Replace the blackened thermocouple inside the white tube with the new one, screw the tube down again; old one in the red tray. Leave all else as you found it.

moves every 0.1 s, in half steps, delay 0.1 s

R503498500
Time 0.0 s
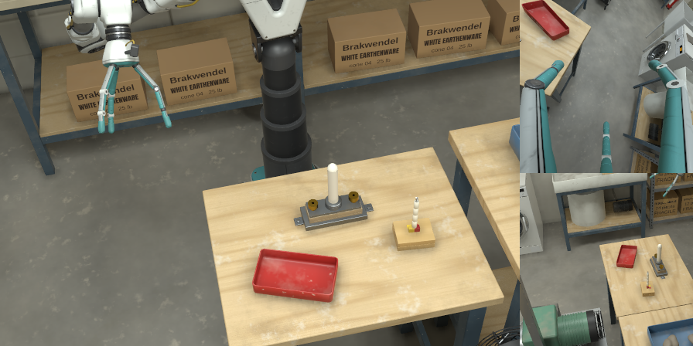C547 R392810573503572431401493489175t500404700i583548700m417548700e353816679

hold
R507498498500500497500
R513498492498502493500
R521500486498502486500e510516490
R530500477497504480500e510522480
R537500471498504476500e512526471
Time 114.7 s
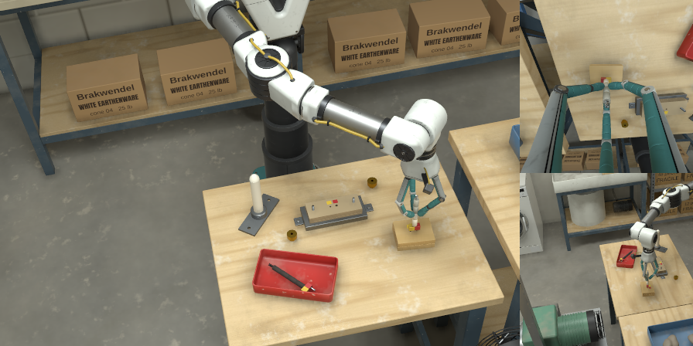C547 R558856536500600500410500543008t500489699i509505699m491506699e479778578

R455438526500498500500
R431458535500496500500
R416482542502494501500
R408494546502494501500
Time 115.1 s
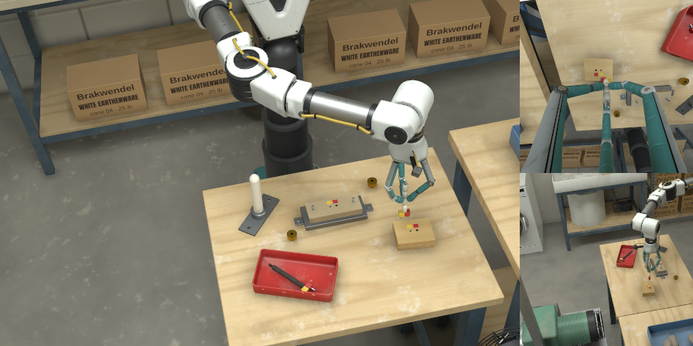C547 R550847540501600499409501542008t500489699i509505699m491506699e468774572

R407498547502494501500
R408498548502494501500
R409498547502494501500
R409498547502494501500
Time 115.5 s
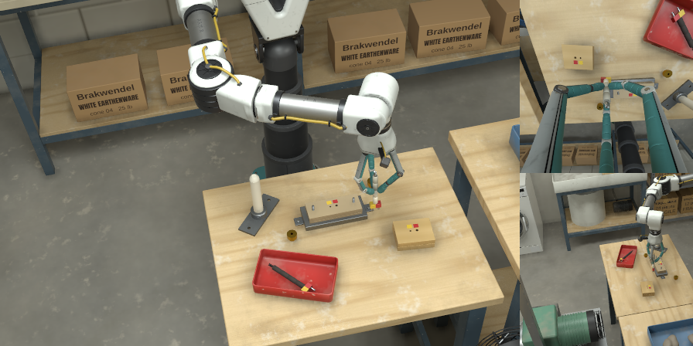C547 R534847548501600499408501539008t500489699i509505699m491506699e448775567

R409498547502494501500
R412498546502494501500
R421504541502494501500
R441516531
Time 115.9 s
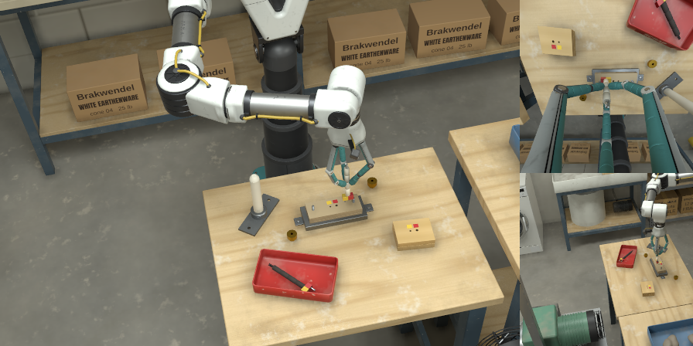C547 R518847555501600500407501535008t500489698i509505699m491506699e431776566

R464520521
R484514511
hold
hold
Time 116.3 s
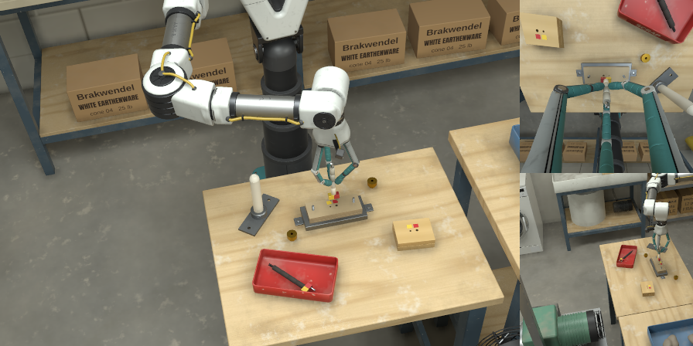C547 R511850558500600500406500534008t500489698i509505699m491506699e423777567

Rt500505499i492496497m507494497
hold
hold
hold
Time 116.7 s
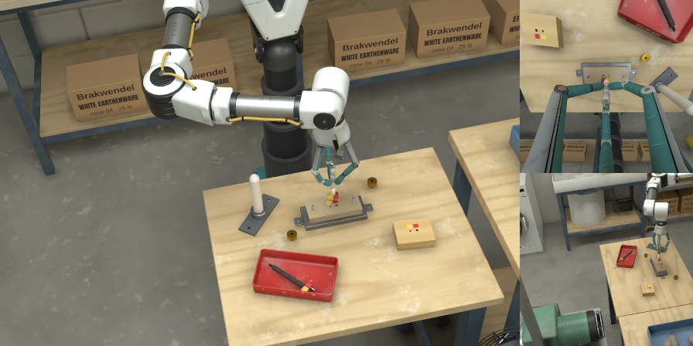C547 R511850558500600500406500534008t500489699i508506699m490504699e423777567

R500500503i494495497m509497496
R500504503
R500508503
R502508501
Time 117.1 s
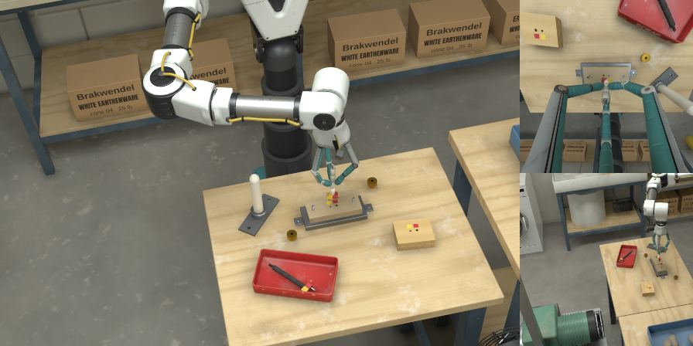C547 R511850558500600500406500534008t500489699i509505699m491505698e423778567

R502508501
R502508501
R502510501m507496498
R502510501
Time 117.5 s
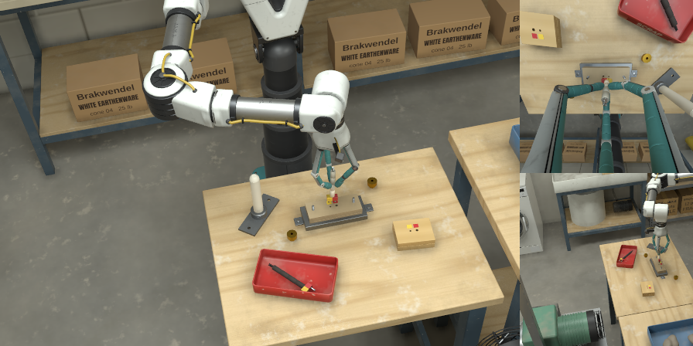C547 R511852558500600500406500534008t500489699i509505699m491505698e423778567

R502510504
R502510504
R502510504
R500510503
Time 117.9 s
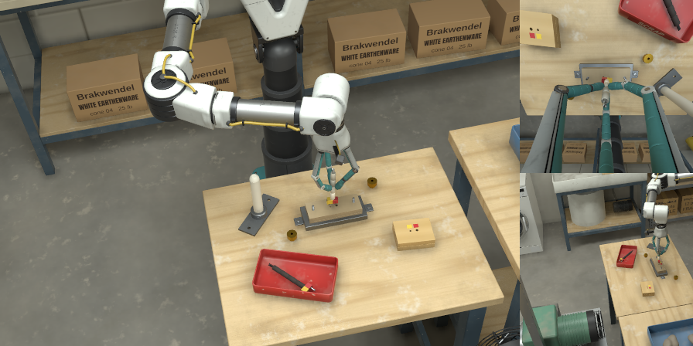C547 R511854558500600500406500534008t500489699i509505699m491505699e423779567

R500512503
R500512503i494495498m508497497
R502496501
hold
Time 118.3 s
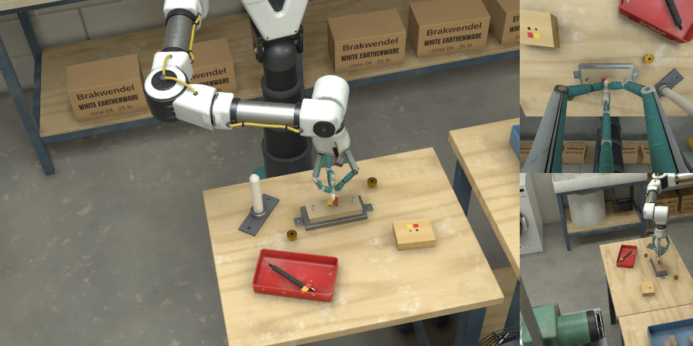C547 R511856558500600500406500534008t500489699i509504698m492505699e423780568

hold
R502496504
hold
Rt500506498i492497497m506496498
R500494503
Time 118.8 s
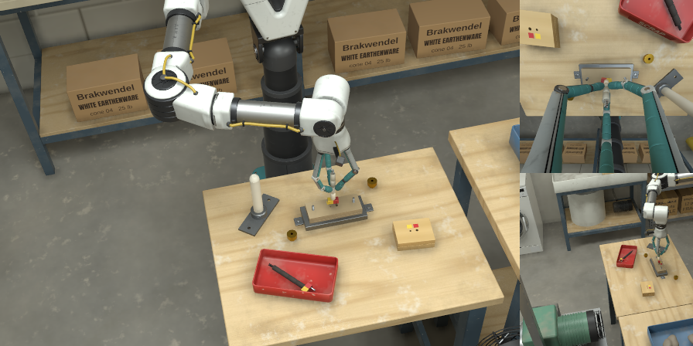C547 R511855558500600500406500534008t500489699i510504699m492506699e423780567

R500486503
R500482503
R500484503
hold
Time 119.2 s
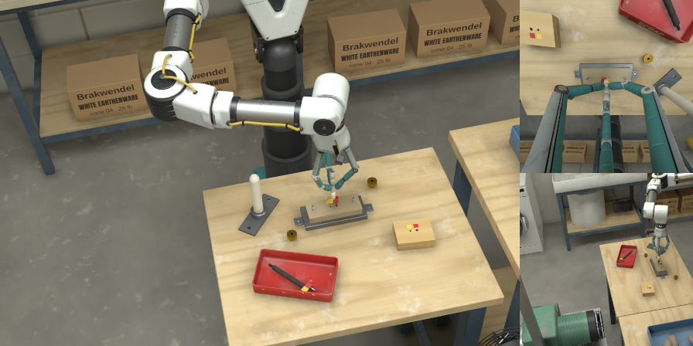C547 R511854558500600500406500534008t500489699i509505699m491505699e423779567

hold
hold
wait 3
R503498502500496500500m508496497
R503498502500492500500
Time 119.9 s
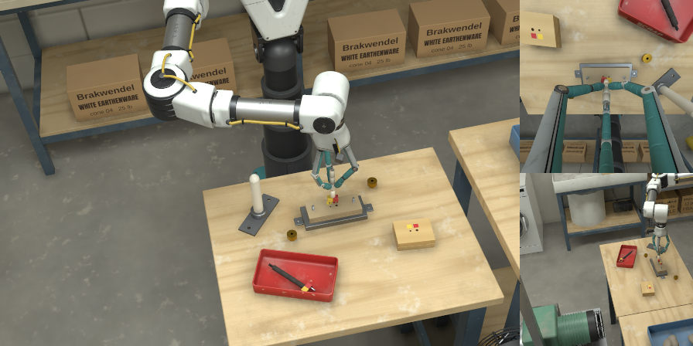C547 R511853558500600500406500534008t500489699i509505699m491505699e423779567

R503498502500490500500
R502498501500488500500
R502498501500486500500
R502498501499486502500
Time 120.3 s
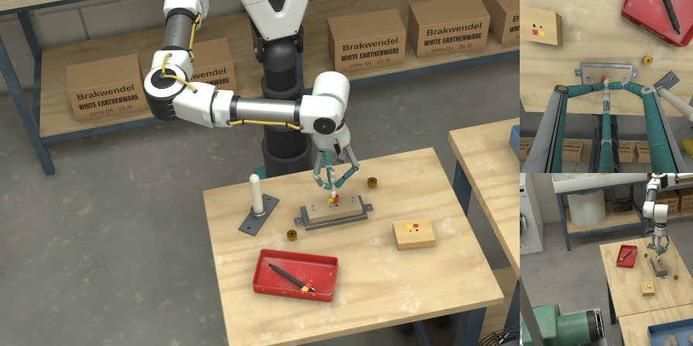C547 R511853558500600500404500529008t500489699i509505699m491506699e423779567

R502498501499486502500
R503498502500486500500
R503500502500488500500
R502504501
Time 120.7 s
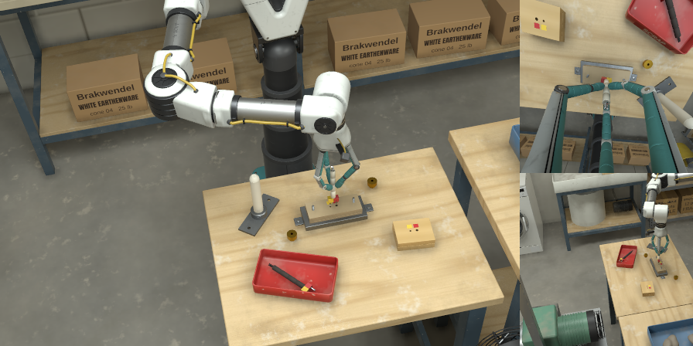C547 R511853558500600500402500520008t500489699i509505699m491506699e423779567

R502508501
R502510501
R502510504
R502510504
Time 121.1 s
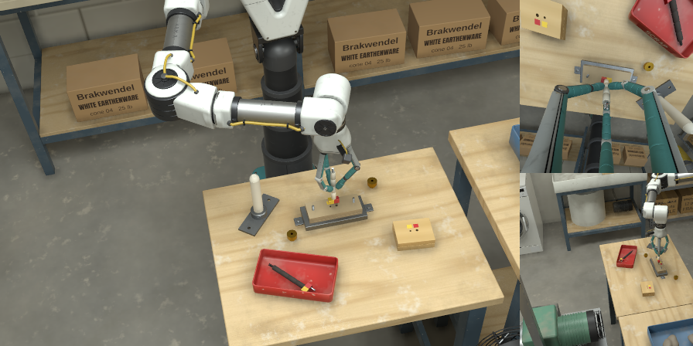C547 R512854558500600500402500518008t500489699i509505699m491506699e424779567

R500510503
R500510503
R500512503
R500496503
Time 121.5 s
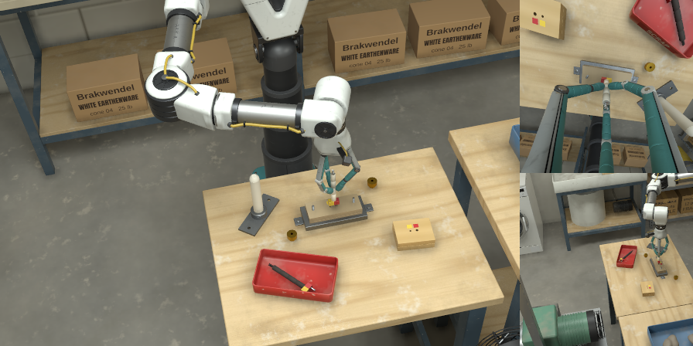C547 R512856558500600500402500518008t500490699i509505699m491506699e424780567

hold
R502494501
hold
hold
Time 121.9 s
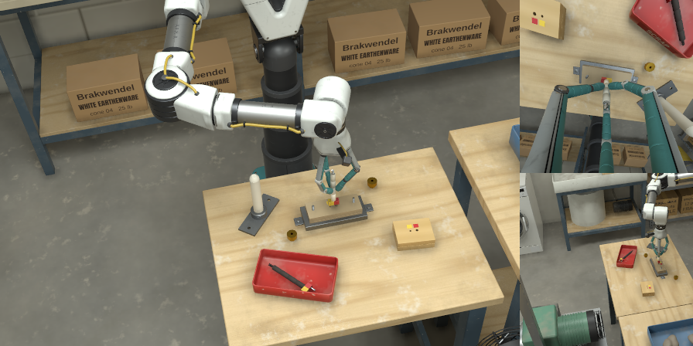C547 R511856558500600500402500518008t500490699i509505699m491506699e423780567

hold
R502488504
R500482503
R500482503
hold
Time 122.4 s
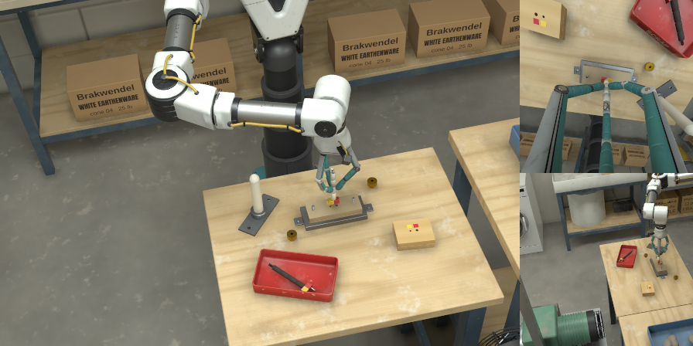C547 R512855558500600500402500518008t500490699i509505699m491506699e423779567

hold
hold
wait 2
Ri493496498m507495497
hold
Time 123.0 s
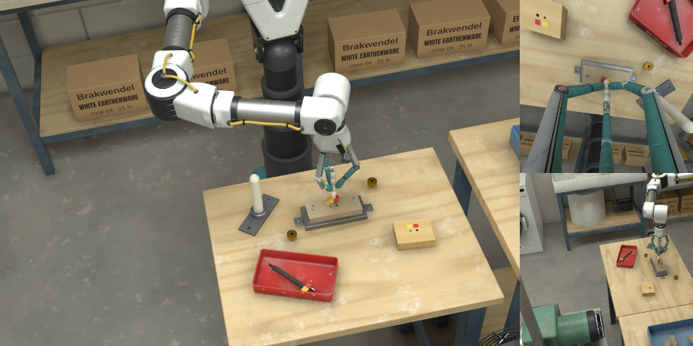C547 R511854558500600500402500518008t500490699i509505699m491506699e423779567

hold
R503498502500498500500
hold
R503498500
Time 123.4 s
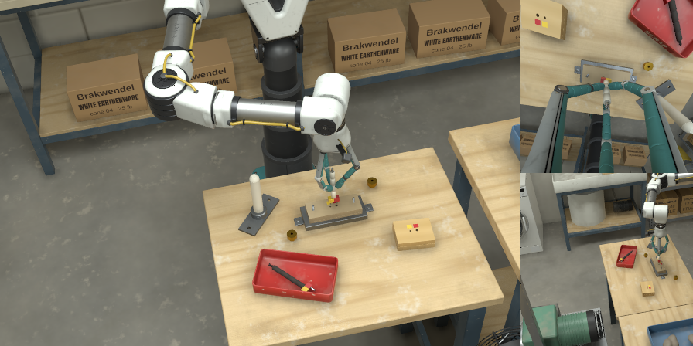C547 R511854558500600500402500518008t500490699i509505699m491506699e423779567

R503498500500498500500
R503500500
R503504502
R500508503
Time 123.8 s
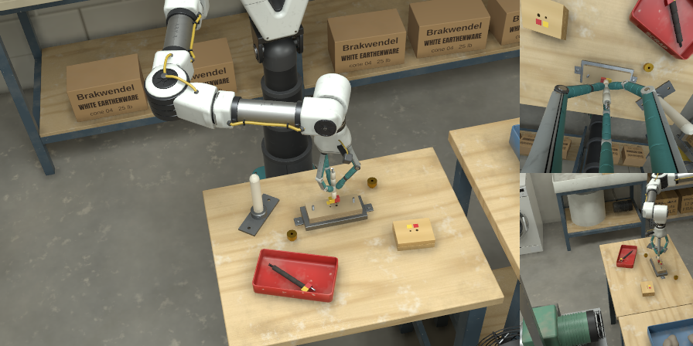C547 R512854557500600500401500516008t500490699i509505699m491506699e424779567

R500512503
R500512503
R500512503
R503512502
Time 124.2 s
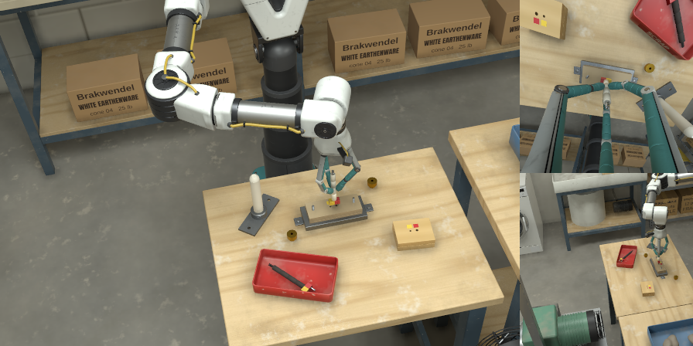C547 R512856557500600500401500516008t500490699i509505699m491506699e424780567

R502514501
R500496503
hold
hold
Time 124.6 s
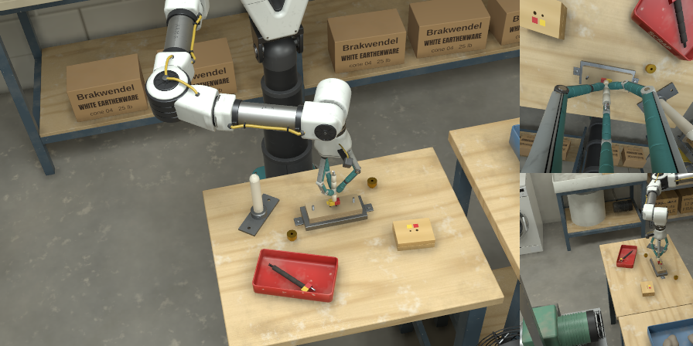C547 R512857557500600500401500516008t500490699i509505699m492505698e424781567

hold
Ri492497497
hold
R502494501
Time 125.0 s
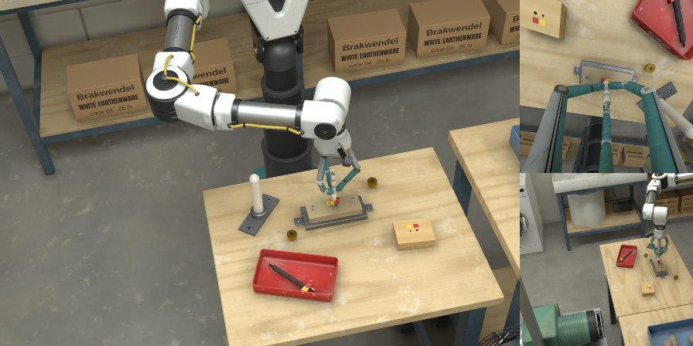C547 R512856557500600500401500516008t500490699i509505699m492505698e424780567

R502486501
R503482502
R502486504
hold
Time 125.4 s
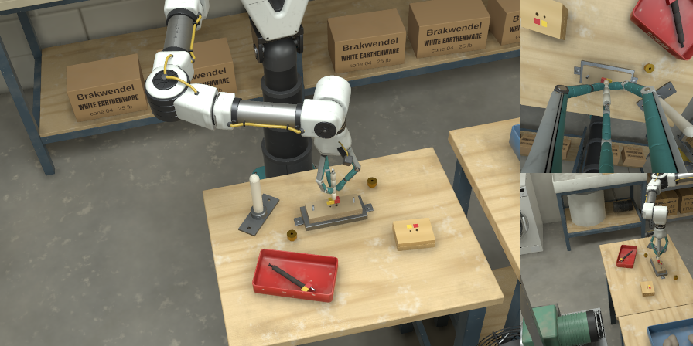C547 R512855557500600500401500516008t500490699i509506699m491505699e424779567

R500496503
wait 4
R502498504497500500500
R501498506496502499500
R501498508493504500500
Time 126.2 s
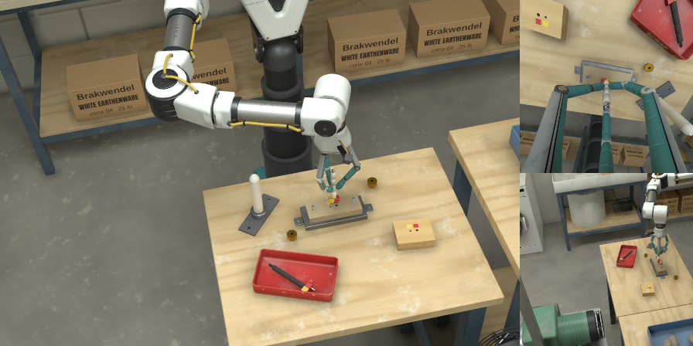C547 R512854557500600500401500516008t500490699i509506699m491505699e424779567

R498496509493506500500
R498498509i492495497m507496498
R501504506
R502508504
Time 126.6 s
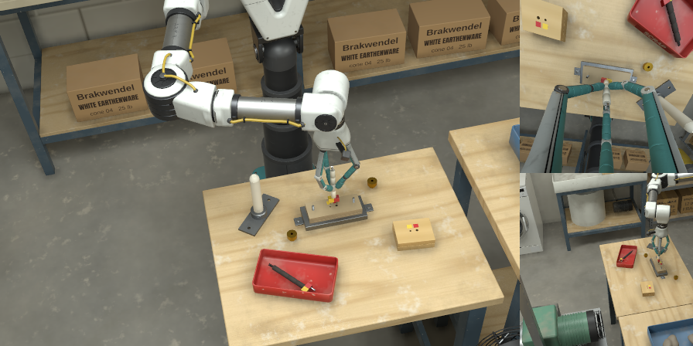C547 R511854558500600497402501519008t500490699i509505699m491505699e423779567

R503512502499500502500
R502510504
R502510504
R500510503
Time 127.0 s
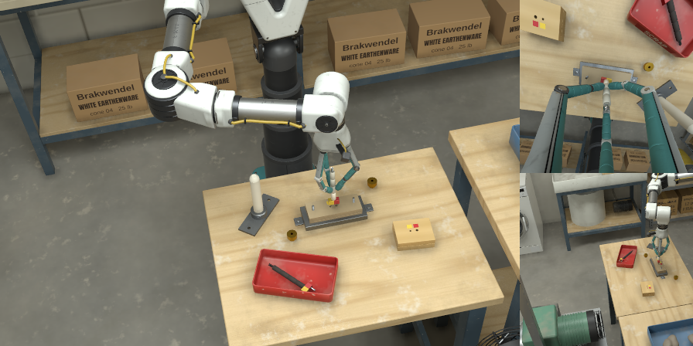C547 R511856558500600496402501519008t500490699i509505699m491505699e423780567

R502512501
R502510501
R500496503
hold
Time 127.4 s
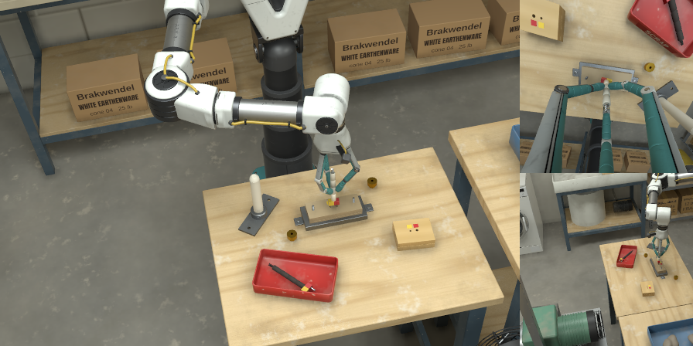C547 R511857558500600496402501519008t500490699i509505699m491506699e423780567

hold
hold
hold
hold
R502490501
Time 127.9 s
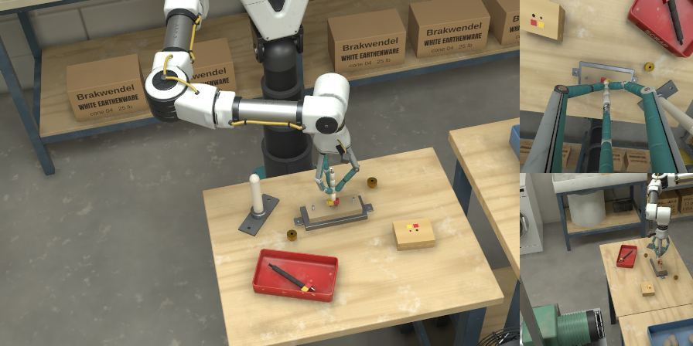C547 R511857558500600496402500519008t500490699i509505699m491506699e423780567

R502482501
R500482503
hold
hold
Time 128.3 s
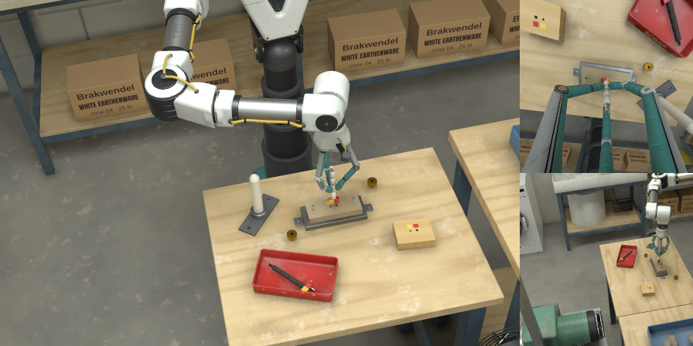C547 R511855558500600496402501519008t500490699i509505699m491506699e423779567

hold
hold
R503498502
hold
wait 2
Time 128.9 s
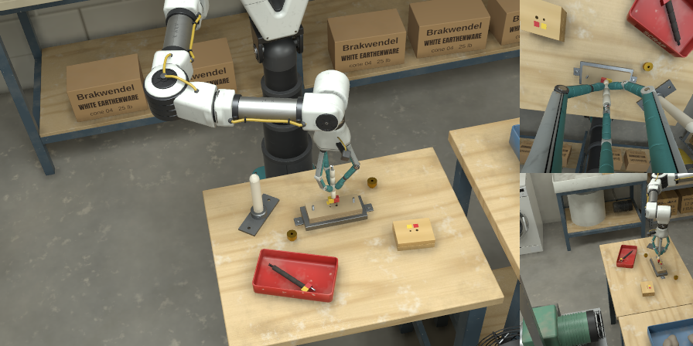C547 R511855558500600496402500519008t500490699i509505699m491506699e423779567

R502498501503498500500
R502500501506494502500
R503502500508490503500
R504502501508490503500
hold
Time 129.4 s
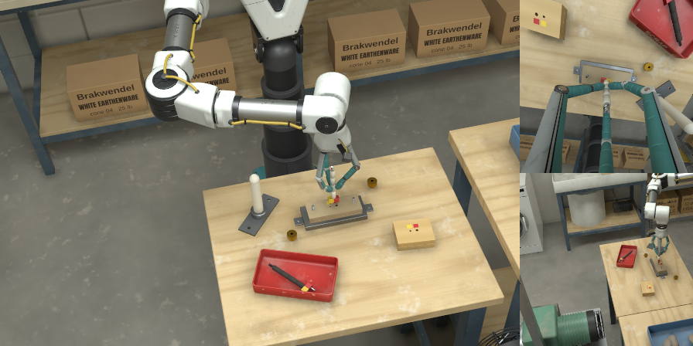C547 R511855558499600499401499516008t500490699i509505699m491506699e424779567

hold
R502498501500498500500
hold
hold
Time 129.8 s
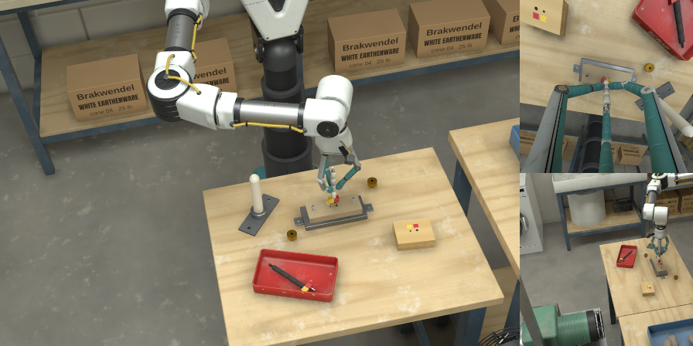C547 R512855558498600501401498513008t500490699i509505699m491506699e425780567

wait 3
R500500503
hold
R500502503
R502504501
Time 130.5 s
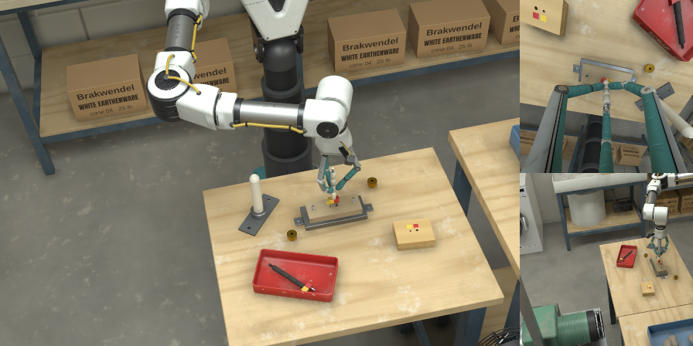C547 R512856558498600501401498513008t500490699i509505699m491506699e425780567

R502508501t500504499i492497497m508496497
R502510504
R502510504
R502510504
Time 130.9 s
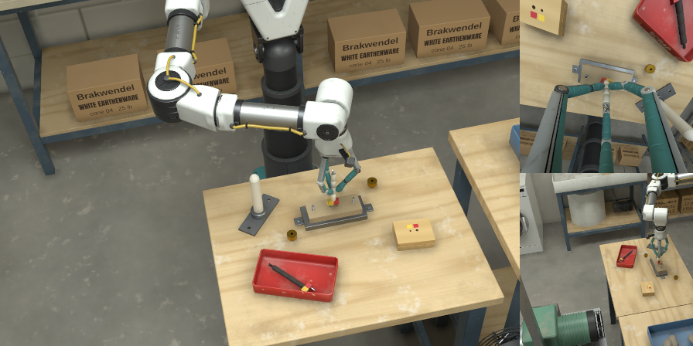C547 R512857558498600501401498513008t500489699i509505699m491506699e425780567

R502510501
R502512501
R502510501
R502506504
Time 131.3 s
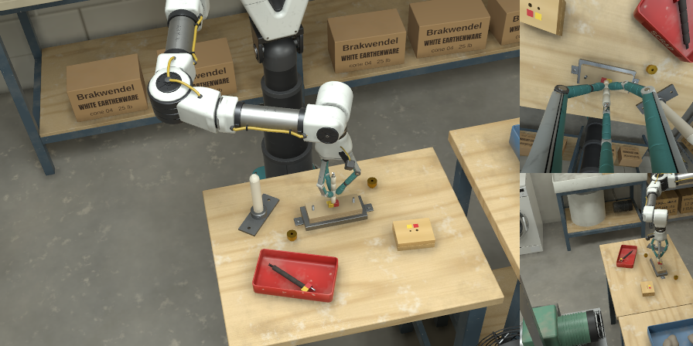C547 R512860558498600501401498513008t500489699i509505699m491506699e425782568

R502502504
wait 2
Rt500503499i494497498m506497498
Rt500501499i498499499m502499499
Rt500499500i501500500m499500500
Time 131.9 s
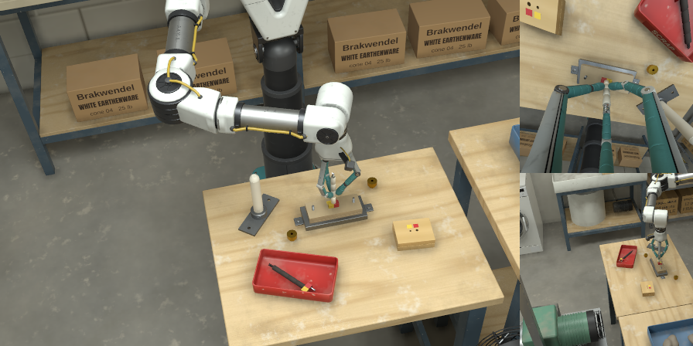C547 R512860558498600501401498513009t500490699i509506699m491506699e425782568

Rt500498500i501501500m499501500
Rt500498500i501501500m498501500
Rt500497500i502501500m498501500
Rt500494500i505503500m495503500
Rt500489500i510505500m491505500
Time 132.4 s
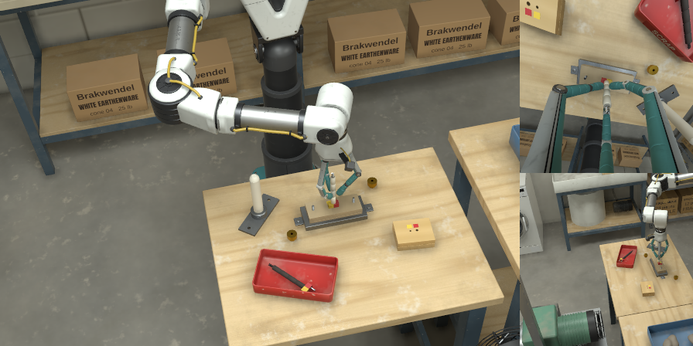C547 R512861558498600501401498513014t500487699i511507699m489507699e425782568

Rt500485500i514507500m487507500
Rt500488500i512506500m489506500
Rt500493500
Rt500498501
